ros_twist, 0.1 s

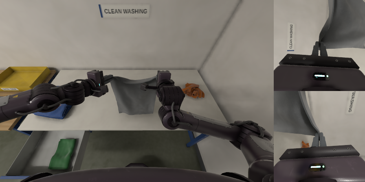R 535 -112 1273, 90 1 -43, 43 0 90, 3. L 534 138 1273, 82 -42 -39, -43 0 -90, 5. Base. Head 0 50. Camera 132 1 1645, 64 0 -77, 0 -100 0

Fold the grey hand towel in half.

right_twist: {linear: {x: 0.041, y: -0.008, z: -0.077}, angular: {x: 0.00, y: 0.00, z: 0.00}}
right_gripper: {position: 0.005}
left_twist: {linear: {x: 0.031, y: 0.000, z: -0.076}, angular: {x: 0.00, y: 0.00, z: 0.00}}
left_gripper: {position: 0.007}
cmd_vel: {linear: {x: 0.000, y: 0.000}, angular: {z: 0.00}}
head: {pan: 0.00, tilt: 0.00}
